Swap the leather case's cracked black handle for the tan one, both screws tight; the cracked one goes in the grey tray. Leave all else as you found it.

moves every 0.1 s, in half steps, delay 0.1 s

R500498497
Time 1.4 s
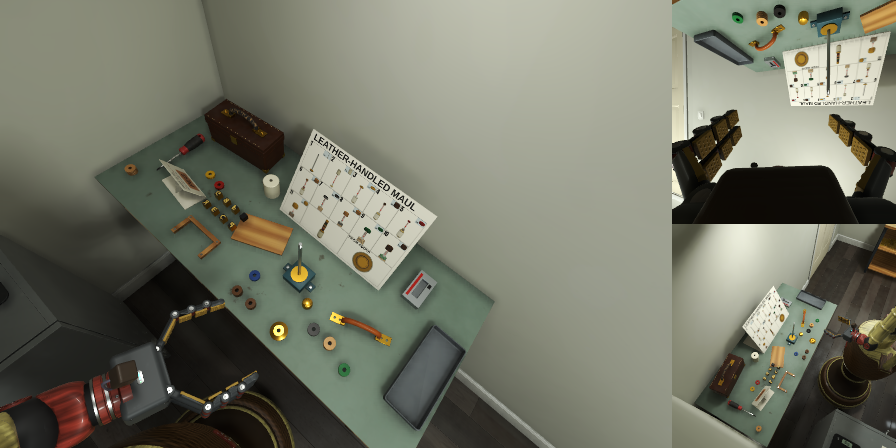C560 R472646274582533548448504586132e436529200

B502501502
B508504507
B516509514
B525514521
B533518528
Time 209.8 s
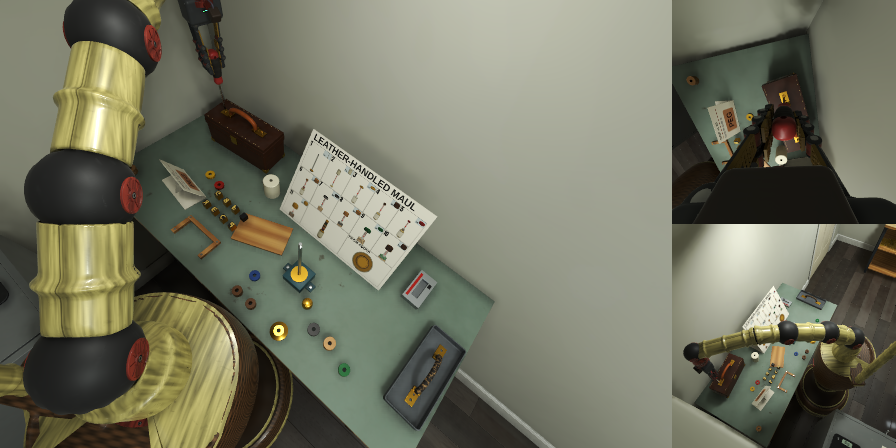C560 R427647466500600500560500580031e429570360

R500494492501382501500
R501496493500380500500
R501496493503380500500
R501496493503388500500
R501494493501428501500
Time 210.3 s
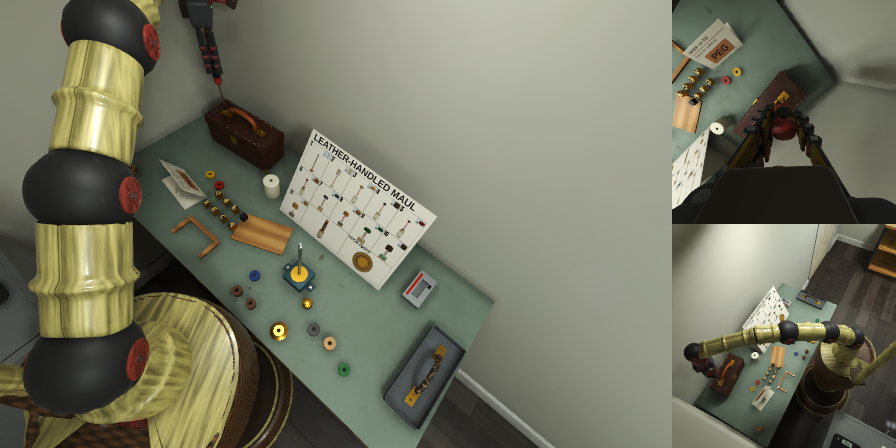C560 R426647465500600500462500593031e429569359

R503494494500470500500
hold
hold
hold
R501504493
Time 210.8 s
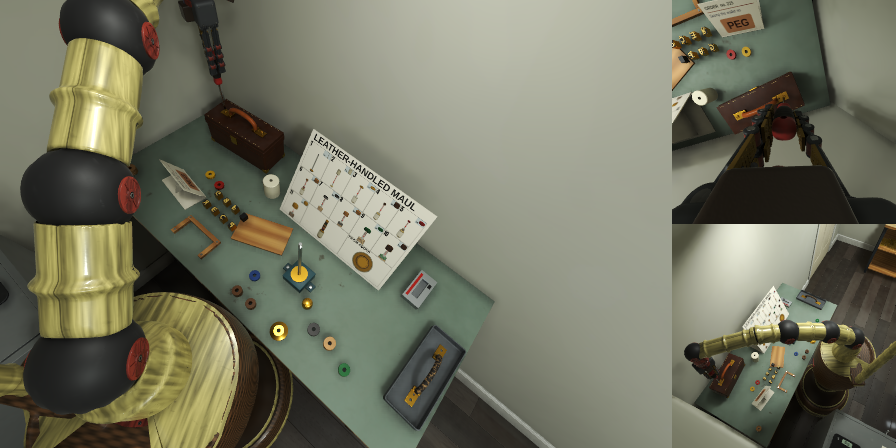C560 R426647465500600500443500582031e429569359

R501510493500508500500
R501512496500548500500
R501506499500594500500
R501504499500620500500
R501502499500626500500
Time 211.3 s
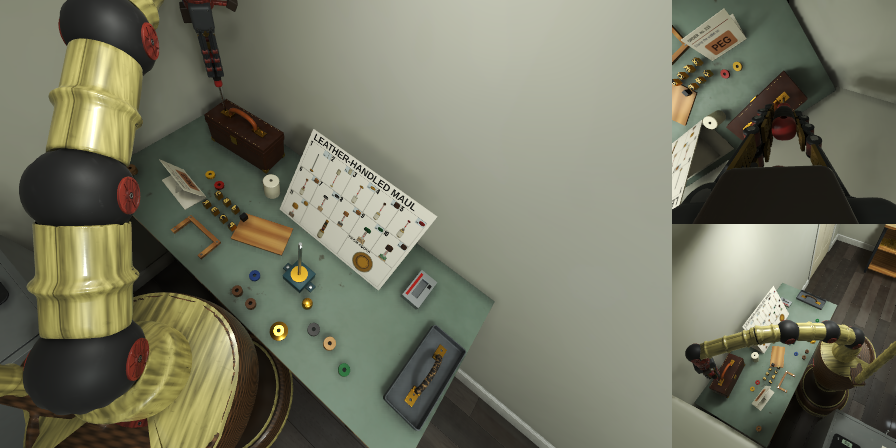C560 R426649465500600500492500600031e428570359

R504502499499626501500
R504502499499626501500
R504502499499626501500
R503502497500626500500
R503502494500626500500
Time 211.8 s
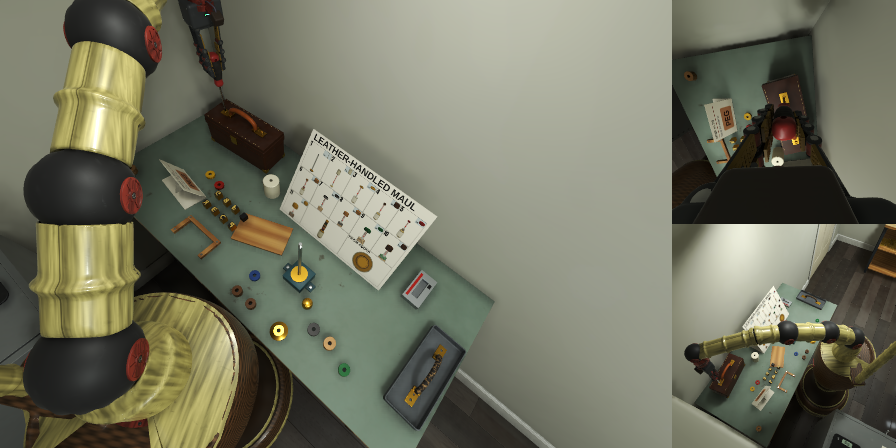C560 R427649466500600500585500552031e429571360

R503502494500626500500
R504502496499626501500
R504502496499626501500
R504502493499626501500
R503502491500618500500
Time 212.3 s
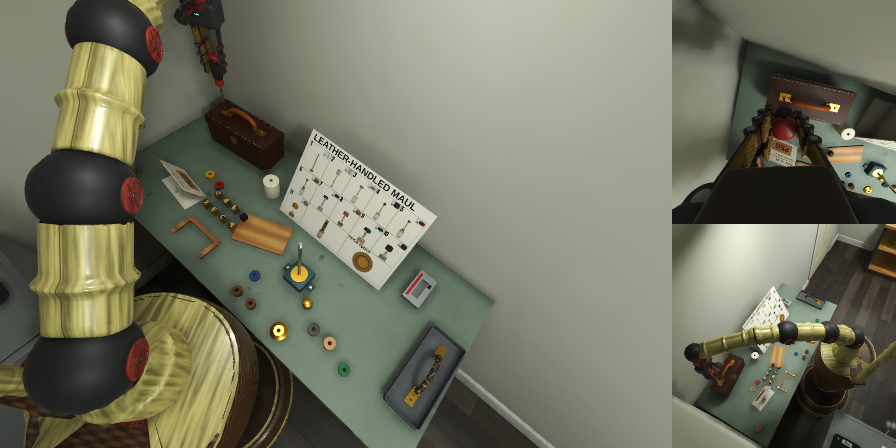C560 R427649466500600500585500448031e429571360

R501502493500578500500
R501502496500534500500
R501502496
hold
hold
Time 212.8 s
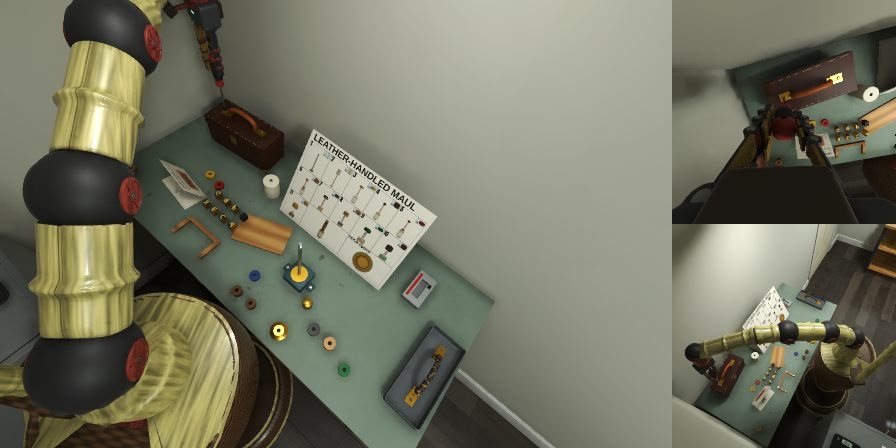C560 R427649466500600500563500422031e429571360

R501500496500490500500
R501498496500480500500
R501496496
R501492496500490500500
R500480494501480501500
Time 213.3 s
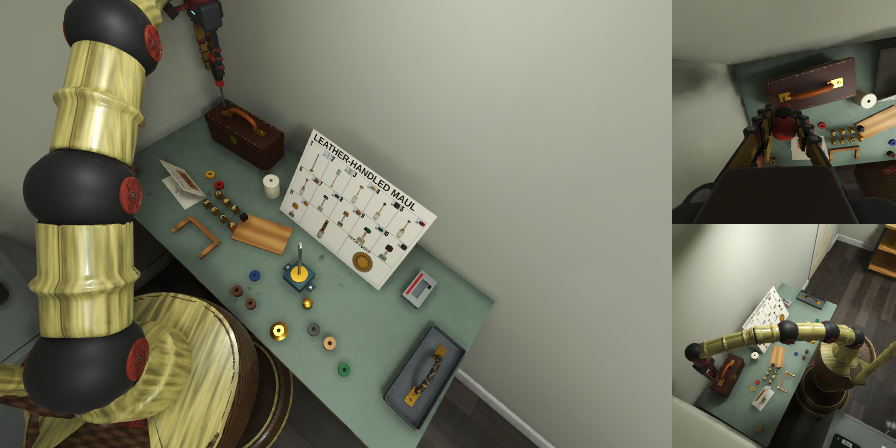C560 R428649466500600500570500428031e429571360

R500468494501464501500
R501452496500444500500
R503442494500428500500
R510438490500418500500
R521442481500416500500
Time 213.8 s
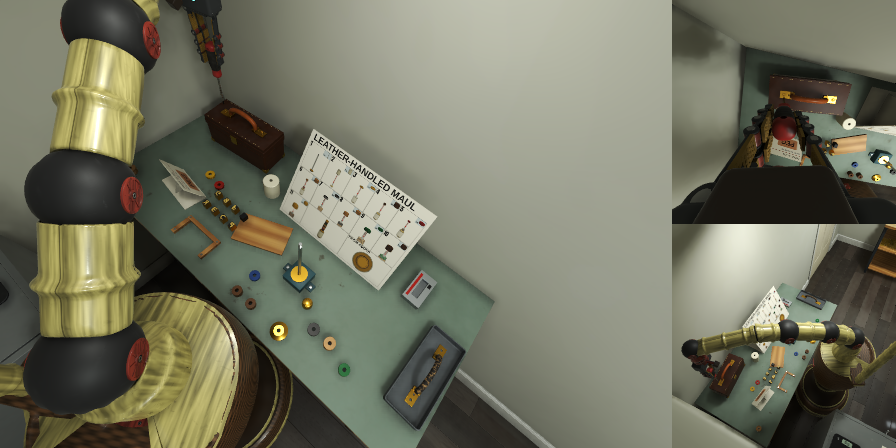C560 R428638465500600500596500471031e429568359

R538454470500416500500
R555466458501416501500
R572482447501418501500
R580490441500418500500
R584496440501416499500
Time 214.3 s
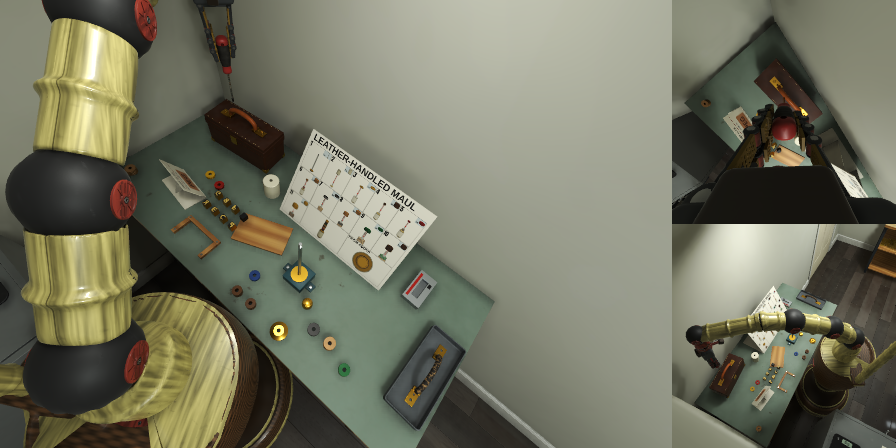C560 R442632456499600500590500543031e436555349

R580498441501416499500
R572504447500416500500
R560514456499416499500
R544528467500416497500
R528540477501416499500
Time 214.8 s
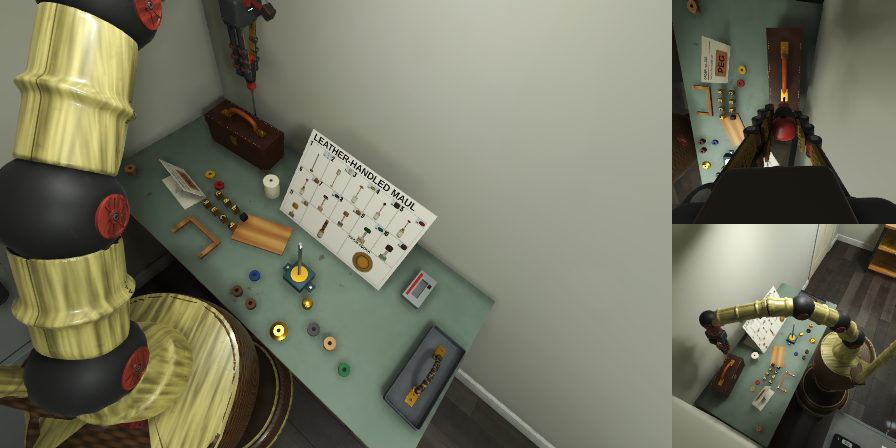C560 R458635444500600500538500592031e443547341

R513542487500416500500
R504538493500418500500
R501530496501418499500
R501516496503422500500
R501504493501448501500
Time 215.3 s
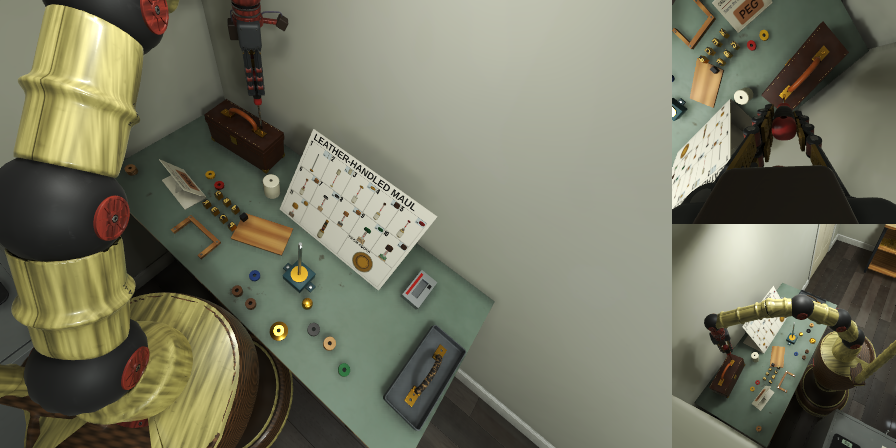C560 R460645443500600500474500597031e443548341

hold
hold
hold
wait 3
R501496499
hold
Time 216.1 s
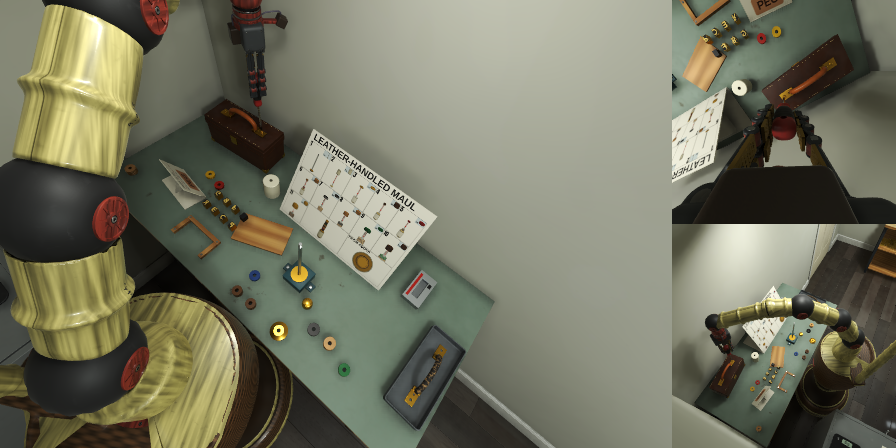C560 R460645443500600500459500591031e444548341

hold
Re500524506
hold
hold
R501506499
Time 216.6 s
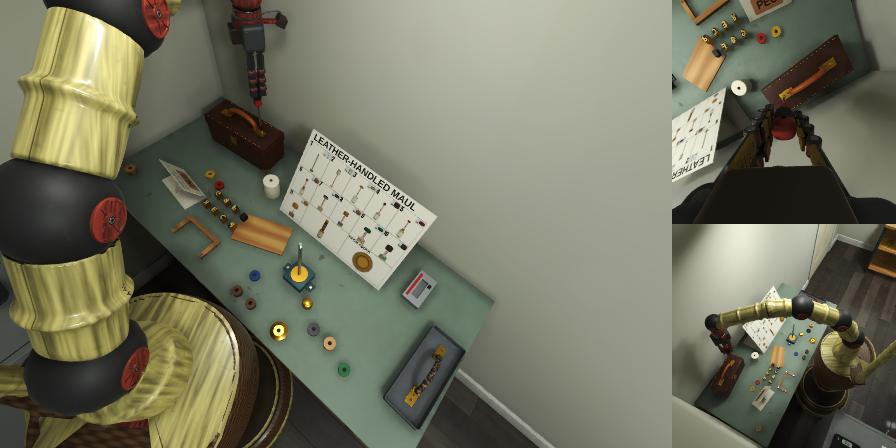C560 R460645443500600500459500591031e444549341

R501516499500506500500
R501518499500546500500
R500508500500590500500
R501502499500614500500
R503502500500620500500
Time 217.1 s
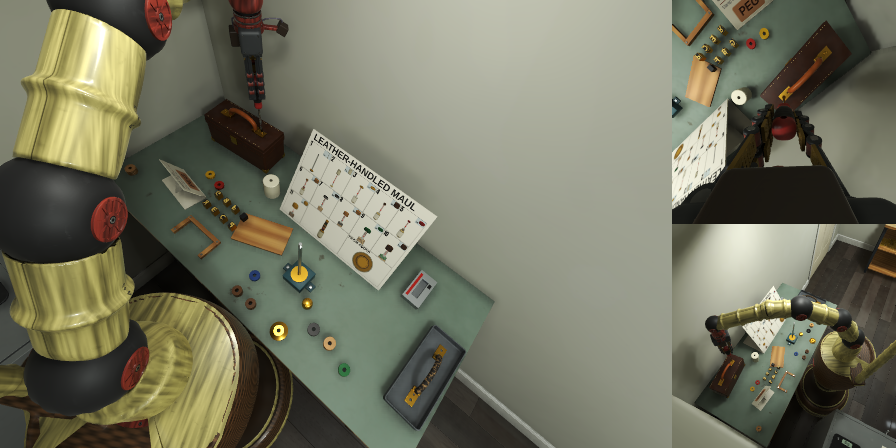C560 R460648443500600500499500600031e443550342

R503502500500622500500
R503502500500622500500
R503502500500622500500
R504502499500622500500
R504502499500620500500
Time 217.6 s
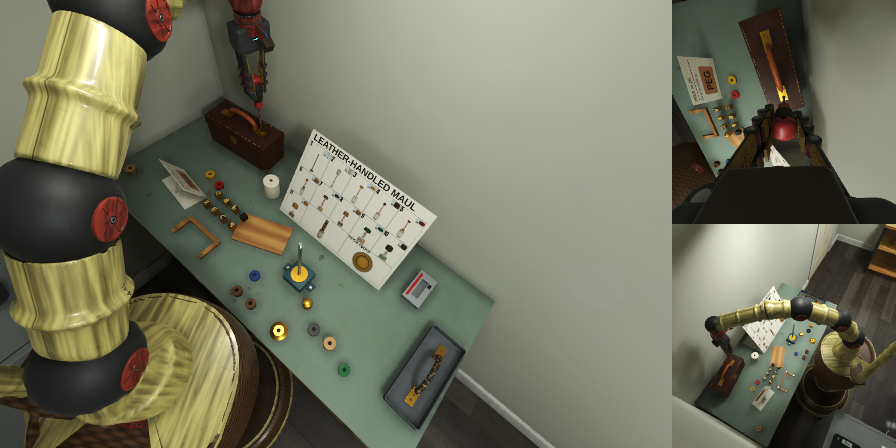C560 R460648444500600500586500550031e444551343

R506502497500620500500
R504502496501622501500
R504502496501622501500
R504502496500620500500
R503502497500620500500
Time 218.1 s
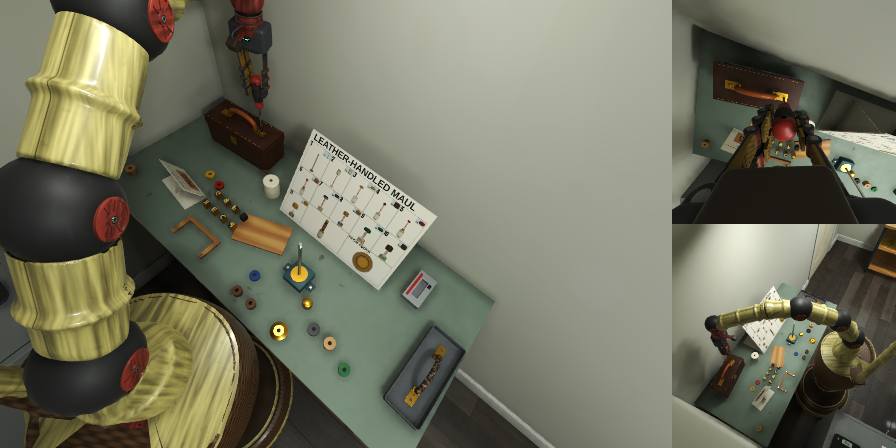C560 R461648444500600500587500450031e444551343

R503502494500622500500
R503502494501622501500
R503502494501620501500
R501502496500620500500
R500502494500622500500
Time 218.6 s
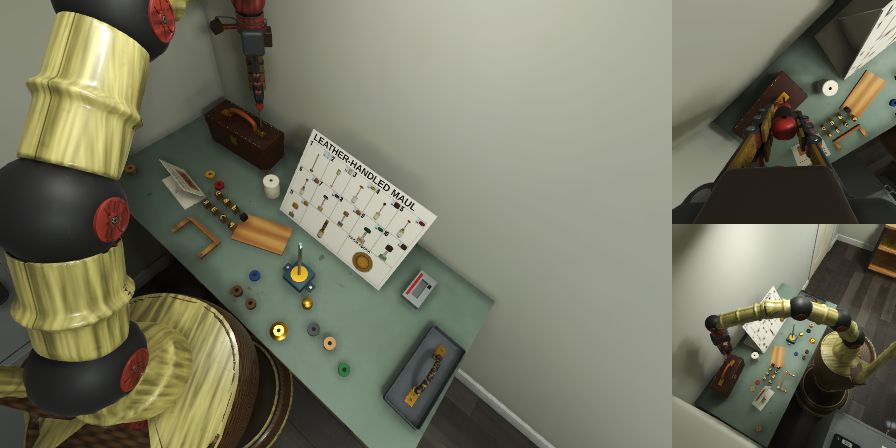C560 R461648443500600500500500400031e444551343

R500502494500622500500
R500502494501620499500
R499502496500620500500
R499502496500622500500
R499500496500612500500
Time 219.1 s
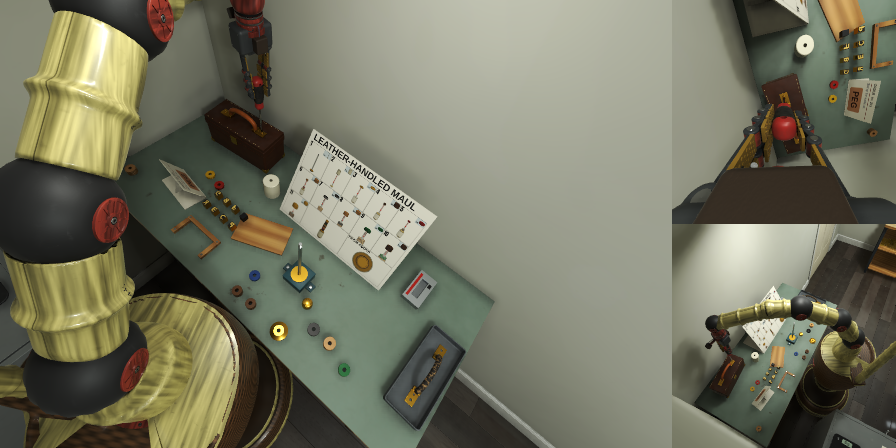C560 R461648443500600499413500451031e444550342

R499492496501564499500
R501484496501506499500
R503482497503446500500
R506484497501406501500
R504492499500386500500
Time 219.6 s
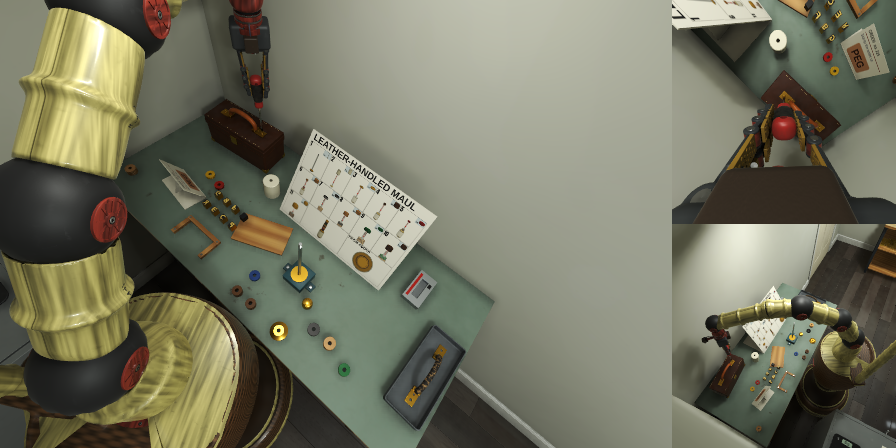C560 R461647443500600500406500465031e444549341

R503494500500382500500
R501496499500382500500
R501496499501382501500
R501496499501382501500
R503496500500382500500
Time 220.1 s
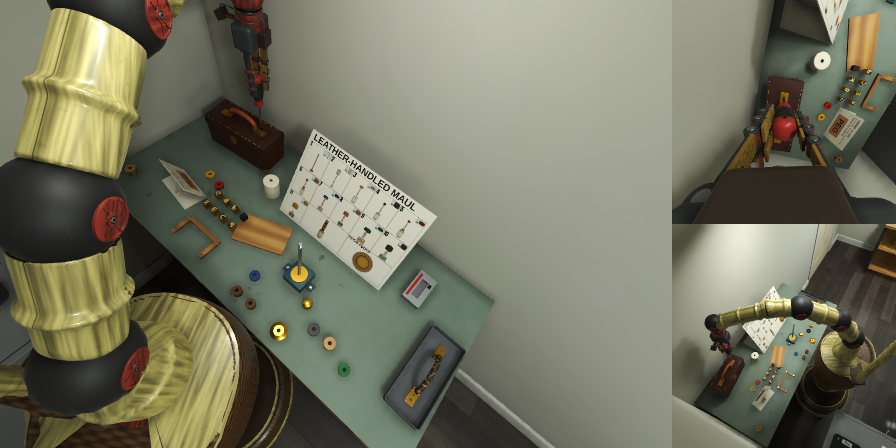C560 R461646443500600500482500402031e444550342

R501498499501382499500
R500498500501382499500
R499496499501382501500
R500494497500382500500
R500496497500382500500
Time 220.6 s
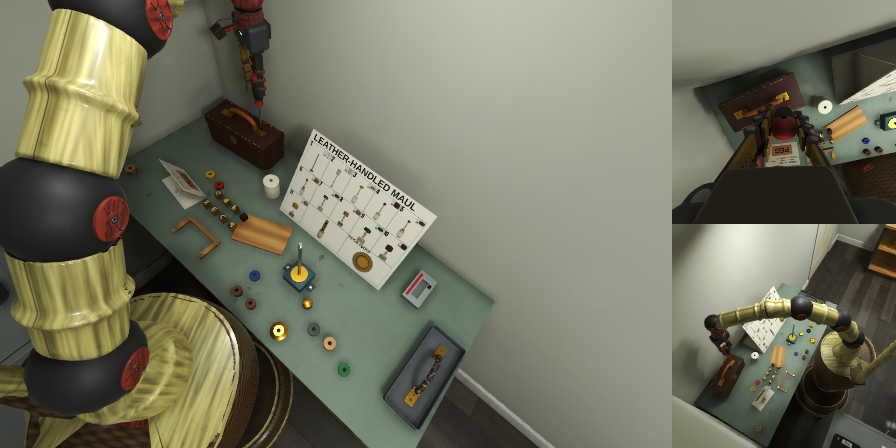C560 R461646444500600500575500434031e444550342

R500496497501380499500
R499496499501380501500
R500496497501382501500
R499496496500382500500
R500496494501382499500
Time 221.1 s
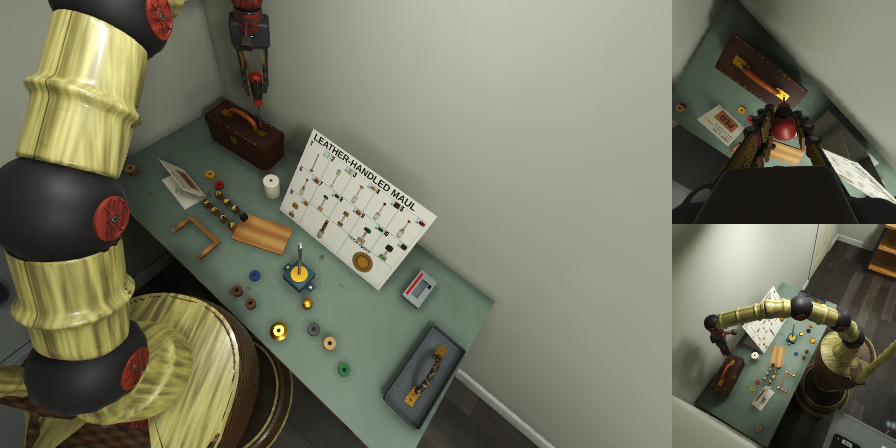C560 R460646444500600500595500531031e444550342

R499496496501382499500
R500496494501382501500
R500496494500382500500
R501496493500382500500
R501496493503380500500
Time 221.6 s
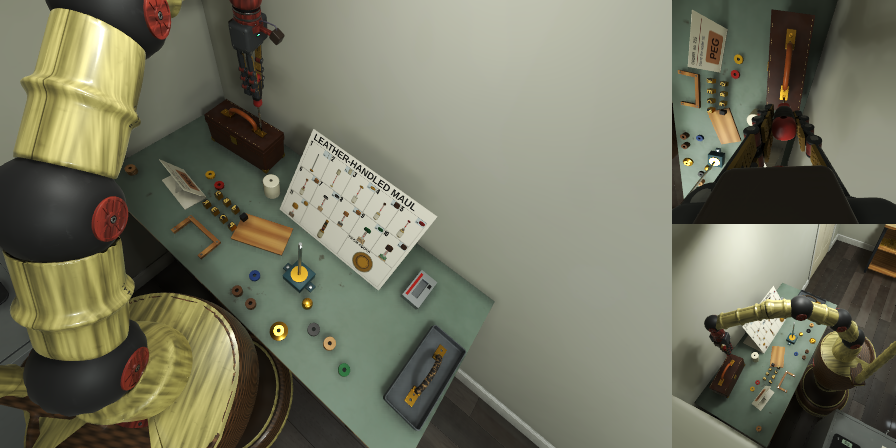C560 R460646444500600500522500598031e443550342

R501496493501388501500
R501496496501428501500
R501496499500470500500
hold
Re501520507
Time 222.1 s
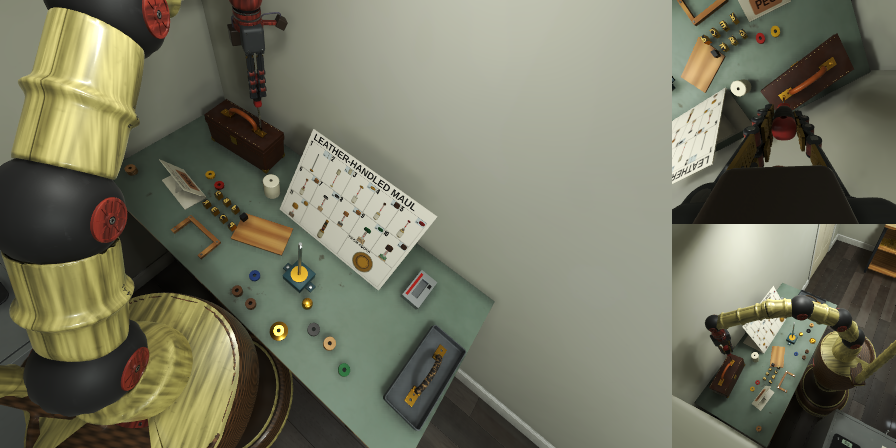C560 R460646443500600500459500591031e444549342

hold
hold
R503494497
R503498497
R503506497
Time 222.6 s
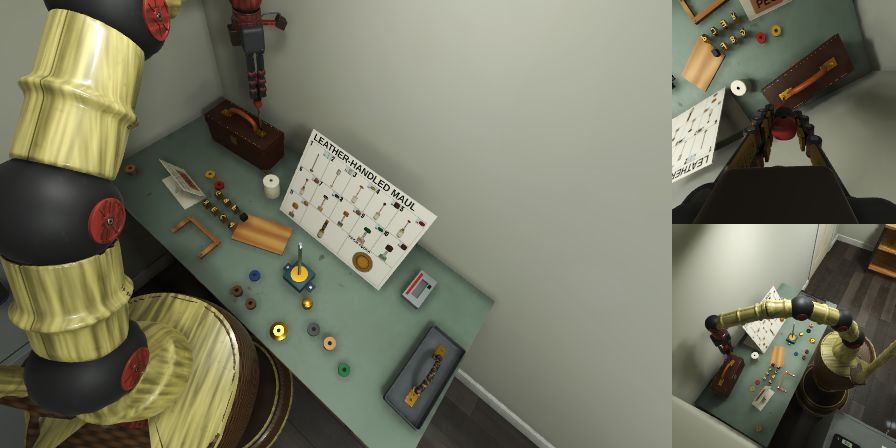C560 R460646443500600500459500591031e443550341

R503510497500524500500
R501508499500570500500
R501502499500606500500
R501500499500618500500
R503500500500620500500
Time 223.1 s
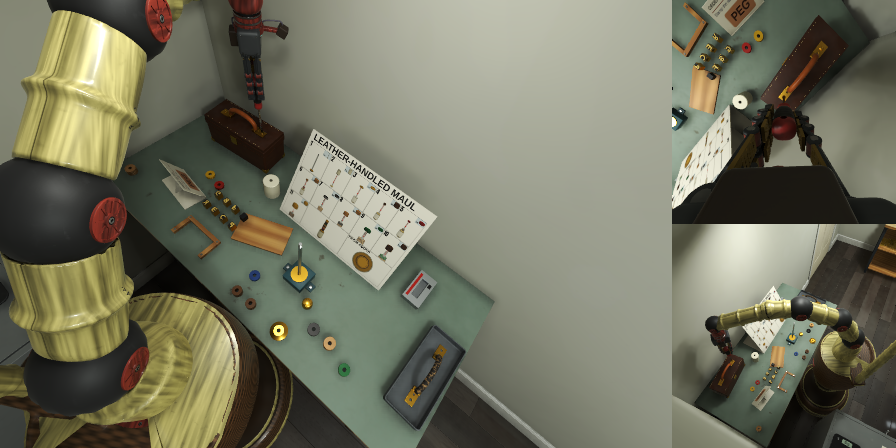C560 R460648443500600500510500600031e444550342

R503500500500620500500
R503500500499620501500
R504500499500620500500
R504500499500622500500
R503500497500622500500
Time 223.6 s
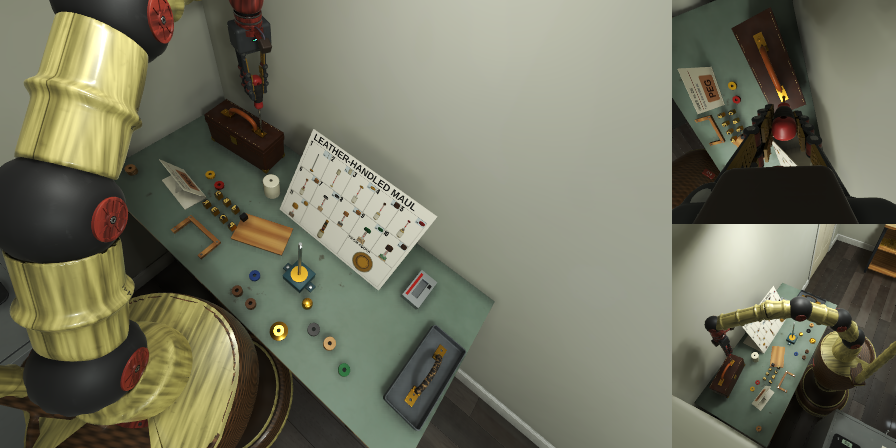C560 R460648444500600500586500551031e444551343

R503500497500620500500
R504500496500620500500
R504500496501620501500
R504500496501620501500
R504500496500620500500
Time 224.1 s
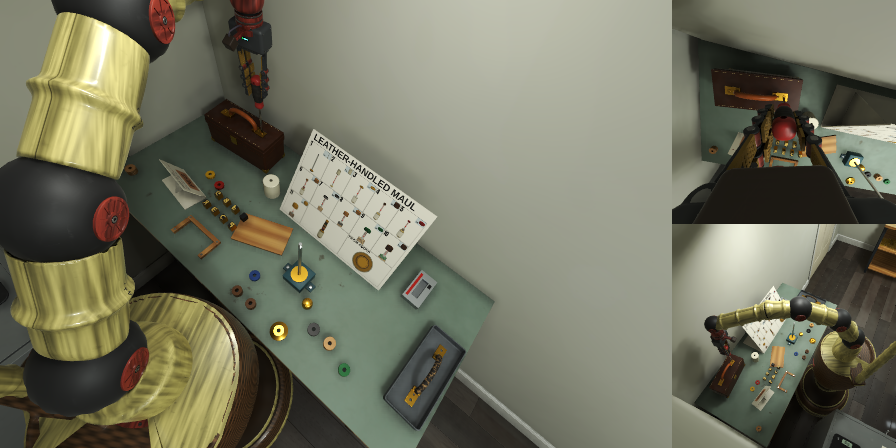C560 R461648444500600500581500441031e444551343

R501500496500622500500
R503500494500622500500
R501500493501620499500
R501500493501620499500
R500500494501620499500
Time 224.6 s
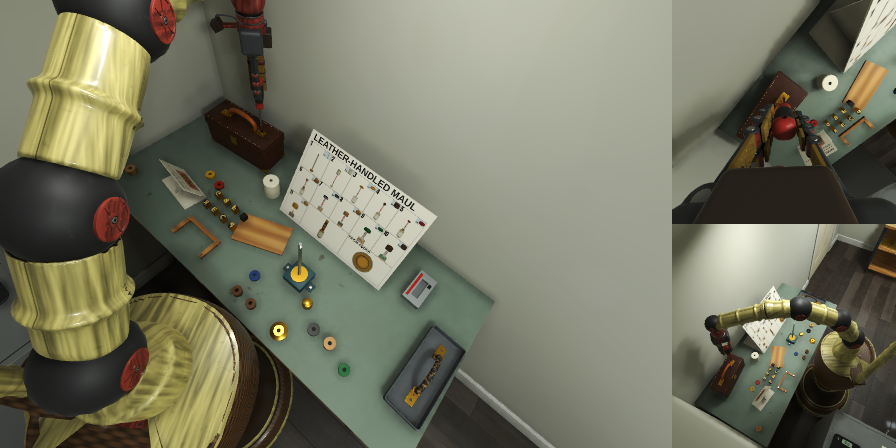C560 R461648443500600499489500401031e444551342

R501500496500622500500
R501500496500622500500
R501500496500620500500
R499500496501620499500
R499496496501590499500
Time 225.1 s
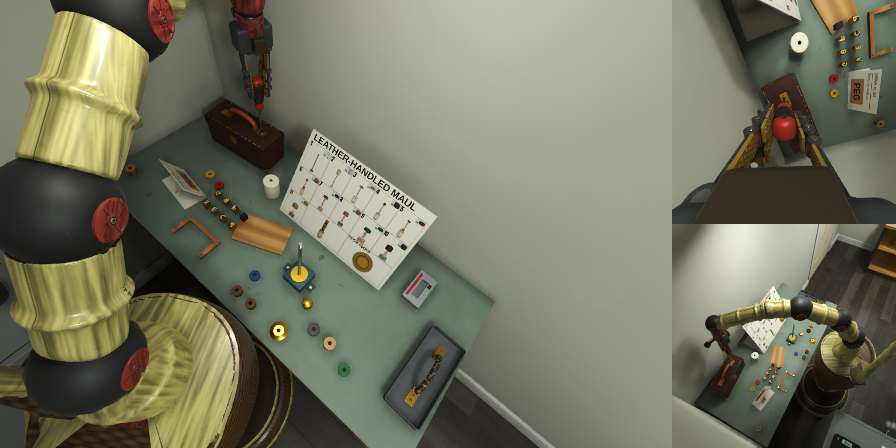C560 R461648443500600499413499451031e444551342

R500486497501536499500
R503482497501474499500
R504482499501422499500
R503490497501394501500
R504492499501384501500
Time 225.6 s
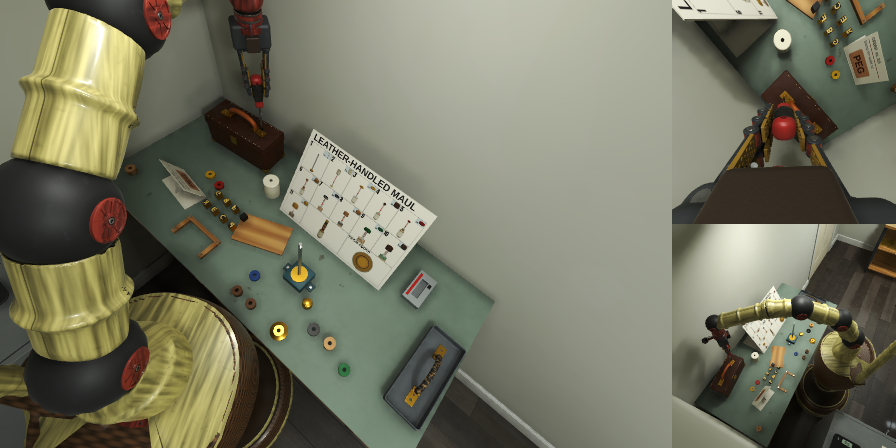C560 R461647443501600500411501455031e444549341

R504496499500382500500
R503496500500382500500
R501496499500382500500
R501494499501382501500
R501496499501382501500
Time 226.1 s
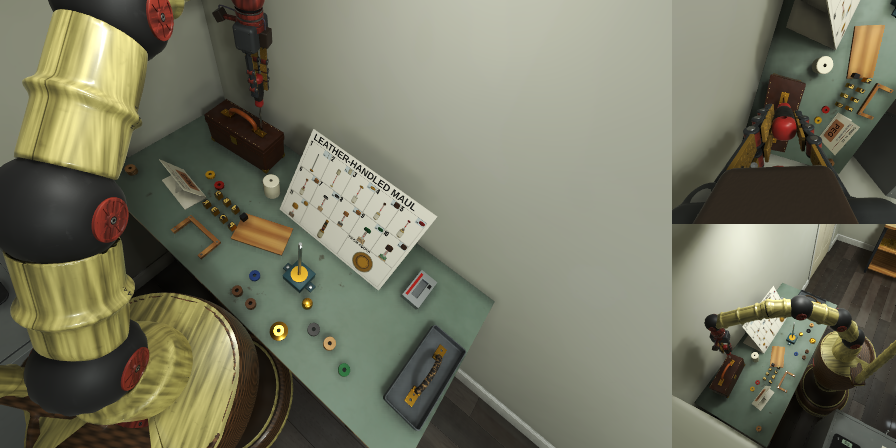C560 R461646443500600500492500400031e444550342

R501496499501382499500
R500496500501382499500
R499496499501380499500
R499496499500382500500
R500496497500382500500
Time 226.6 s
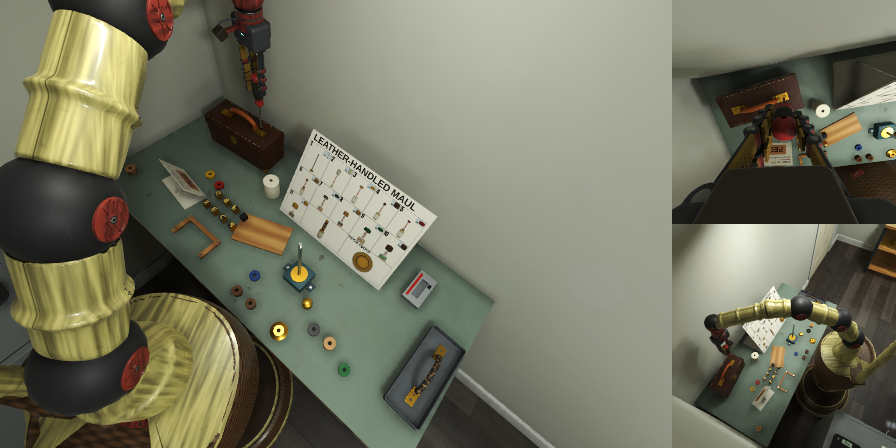C560 R461646444500600500582500442031e444550342

R499496499500382500500
R500496497501380501500
R499496496501382501500
R500496494503382500500
R500496494501382499500
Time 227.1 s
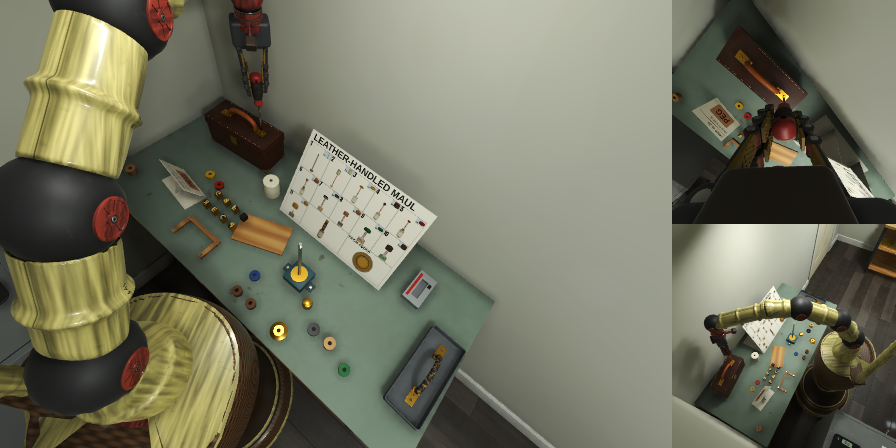C560 R460646444500600500591500541031e444550342

R500496494501382499500
R499496496500382500500
R500496494500380500500
R501496496500380500500
R503496494503382500500
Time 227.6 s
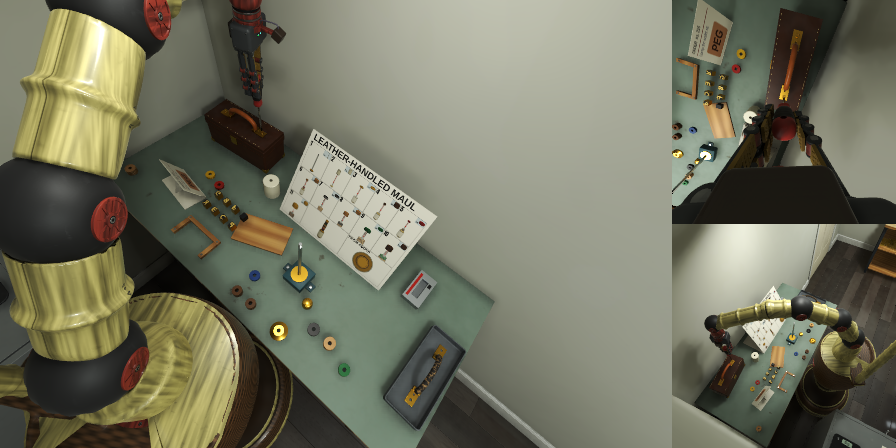C560 R460646443500600500511500599031e443550342

R503496494501408501500
R503496494501450501500
hold
hold
hold
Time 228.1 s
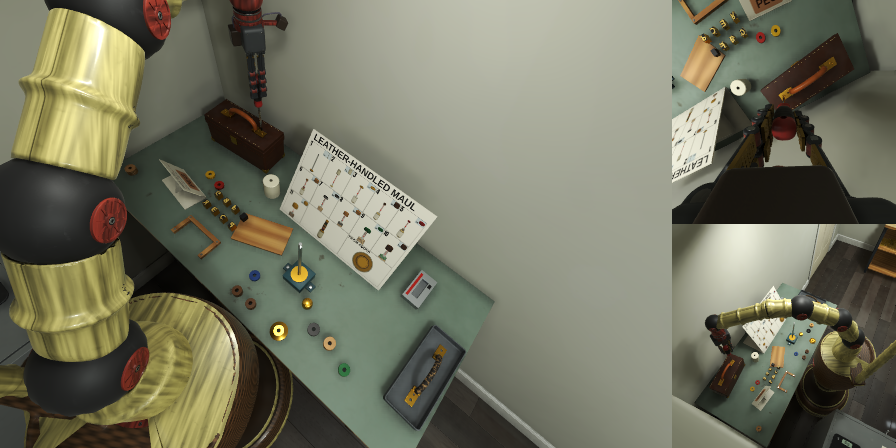C560 R460646443500600500459500591031e444549341

R500502497
R500510497500508500500
R500512497499546499500
R501506499499590499500
R501502499500614500500
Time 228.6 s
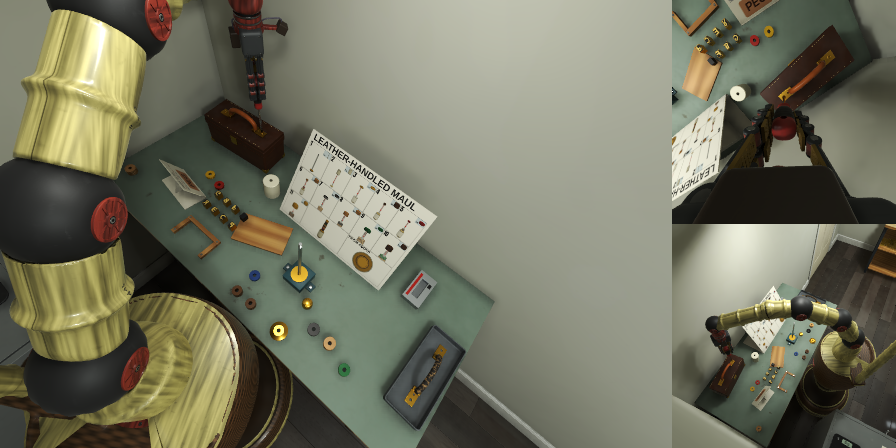C560 R460648443500600500489500599031e443550342

R501500499500620500500
R503500500500620500500
R503500500500620500500
R503500500500620500500
R504500499500620500500
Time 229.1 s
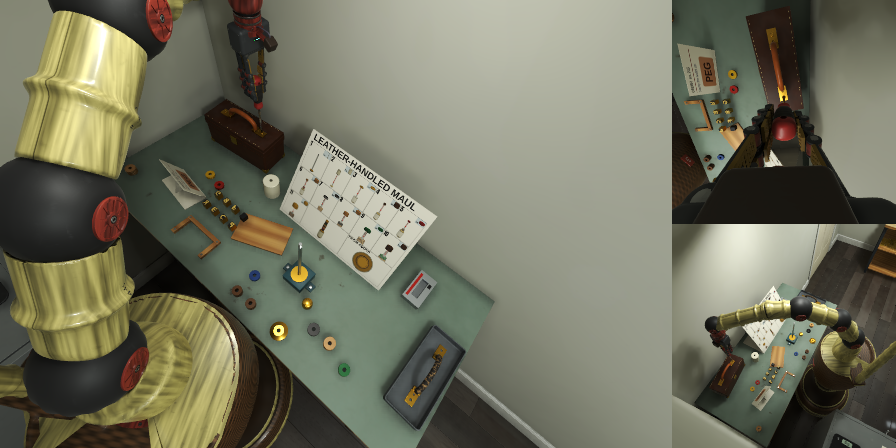C560 R460649444500600500574500568031e444551343

R504500499500622500500
R504500499501622501500
R504500496501620501500
R504500496501620501500
R503500497500620500500
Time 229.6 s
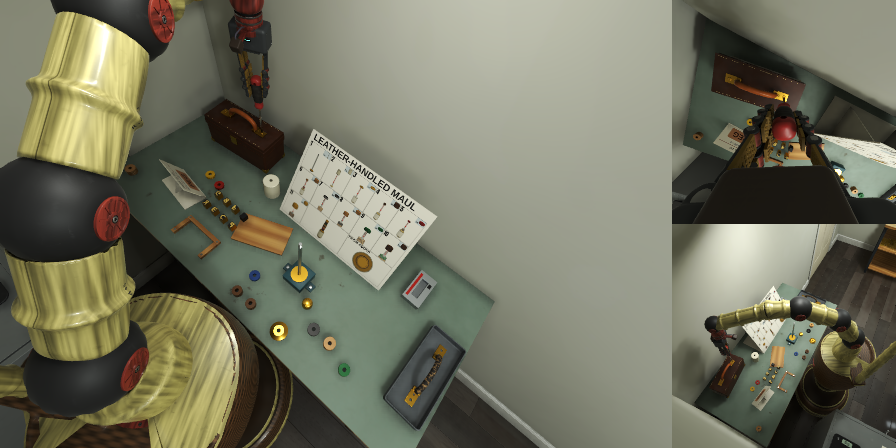C560 R461649444500600500591500459031e444551343

R503500497500622500500
R503500497500622500500
R503500494501620501500
R503500494501620501500
R501500493503620500500
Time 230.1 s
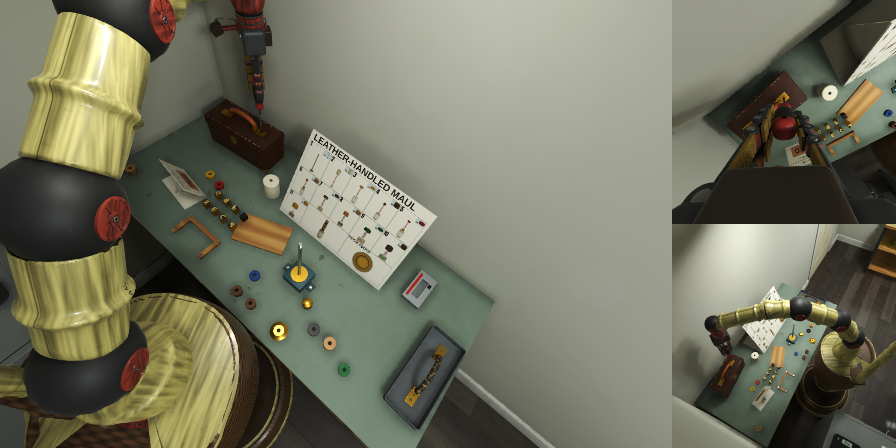C560 R461649444500600499520499402031e444551343

R500500494500622500500
R500500494500620500500
R500500497500620500500
R500500494500620500500
R499500496500622500500
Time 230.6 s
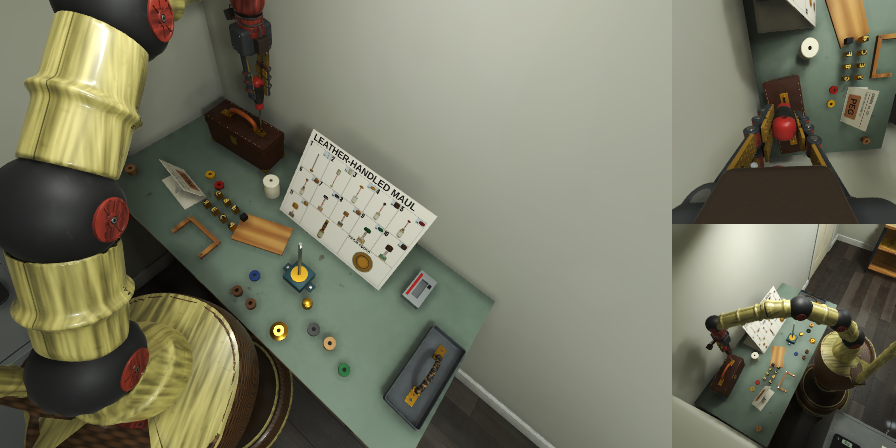C560 R461649443500600499418500442031e444551342

R499500496501612499500
R500492497501564499500
R503484497500506500500
R504480499501446501500
R504484499503406500500
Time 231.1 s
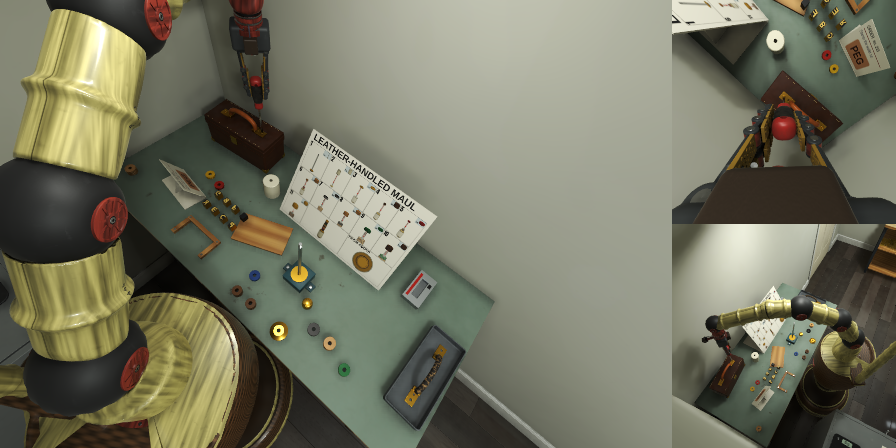C560 R461647443500600500404500474031e444550342

R503492497503386500500
R503494497500382500500
R503496500500382500500
R503496500500382500500
R501498499500382500500
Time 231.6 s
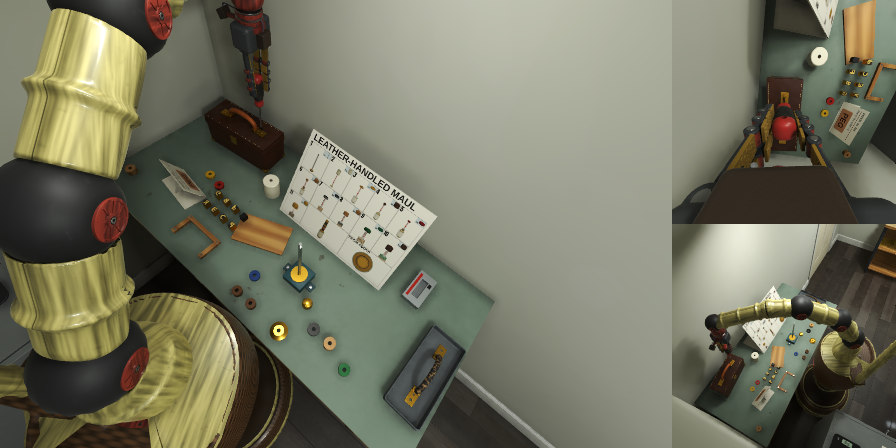C560 R461647443500600500472500404031e444550342

R501496499500382500500
R500496497501382501500
R501496499501382501500
R501496499503382500500
R500496500501382499500
